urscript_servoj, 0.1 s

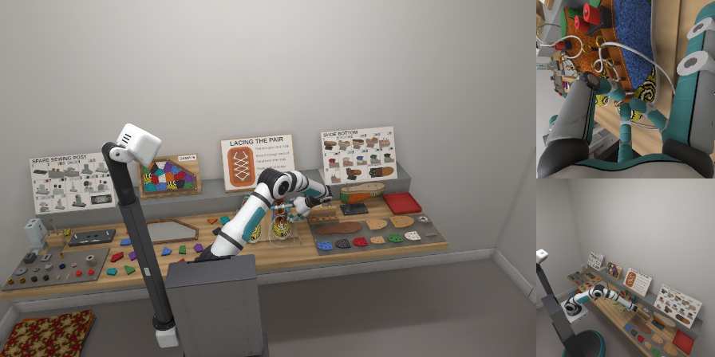R joints 49 51 78 45 76 84, 568 -322 101, 35 64 -68, -77 -21 -60, 13, tips 0 -15 133, 112 -36 130, 8 11 132, -8 12 133, -113 -36 130. Torso joints 692. Base. Camera -838 -131 1203, 85 -6 -53, -10 -99 -5
servoj([0.8550, 0.8966, 1.3575, 0.7827, 1.3315, 1.4609])
rq_move(235)
set_thumb([0.000, -0.015, 0.133])
set_index([0.112, -0.036, 0.130])
set_middle([0.008, 0.011, 0.132])
set_ring([-0.008, 0.012, 0.133])
set_little([-0.113, -0.036, 0.130])
set_torso([0.692])
set_base([0.000, 0.000, 0.0000])

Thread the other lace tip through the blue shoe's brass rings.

servoj([0.8456, 0.9247, 1.3490, 0.7966, 1.3167, 1.4472])
set_thumb([0.000, -0.014, 0.133])
set_index([0.113, -0.037, 0.129])
set_middle([0.008, 0.012, 0.132])
set_little([-0.113, -0.036, 0.129])
set_base([0.000, 0.000, -0.0001])
